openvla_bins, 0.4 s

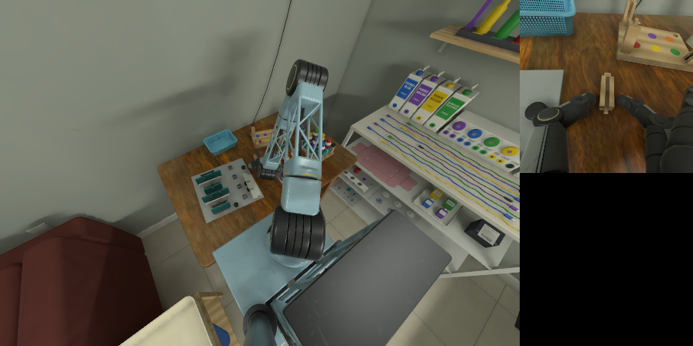R -18 -82 1180, -19 -28 94, 95 -30 10, 35, tips 0 -30 176, 30 125 157, 0 28 178, -30 119 162. Camera 949, 0 -57 -82

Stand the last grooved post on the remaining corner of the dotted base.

128 128 128 128 128 128 36 128 134 128 128 128 128 128 122 128 128 128 128
